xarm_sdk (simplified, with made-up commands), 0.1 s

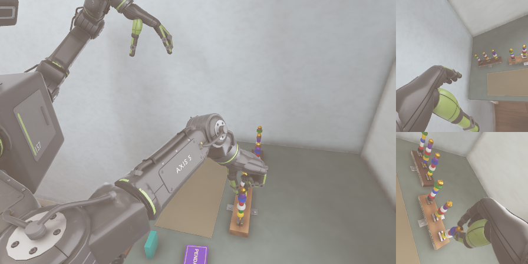R 596 -221 142, 0 0 -100, 99 17 0, 4, tips 14 33 125, 16 59 126, 7 45 77, -10 41 68, -21 40 61. L 425 141 438, 0 0 -100, -100 0 0, 96, tips 15 12 123, 21 -106 124, 4 -106 125, -13 -107 122, -28 -104 102. Base. Camera 393 -632 544, 19 86 -47, 97 -24 -4
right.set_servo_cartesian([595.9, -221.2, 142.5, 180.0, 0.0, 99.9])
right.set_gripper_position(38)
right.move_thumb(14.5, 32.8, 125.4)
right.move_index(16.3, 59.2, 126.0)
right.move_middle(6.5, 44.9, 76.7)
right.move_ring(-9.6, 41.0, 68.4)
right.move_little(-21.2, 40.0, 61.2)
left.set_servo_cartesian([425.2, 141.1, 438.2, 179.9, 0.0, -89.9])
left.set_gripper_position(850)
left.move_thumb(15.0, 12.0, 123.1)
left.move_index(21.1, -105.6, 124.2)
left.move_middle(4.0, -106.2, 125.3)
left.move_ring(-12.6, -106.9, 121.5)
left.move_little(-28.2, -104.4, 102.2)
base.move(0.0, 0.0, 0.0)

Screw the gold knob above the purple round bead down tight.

right.set_servo_cartesian([595.9, -222.0, 142.8, 180.0, 0.1, 99.8])
right.set_gripper_position(36)
right.move_thumb(16.5, 31.8, 124.4)
right.move_index(15.3, 61.2, 125.0)
right.move_middle(6.5, 44.8, 76.0)
right.move_ring(-9.6, 41.0, 68.1)
right.move_little(-20.9, 40.0, 60.4)
left.set_servo_cartesian([424.9, 141.1, 438.2, 179.9, -0.1, -89.9])
base.move(0.1, -0.2, 0.0)
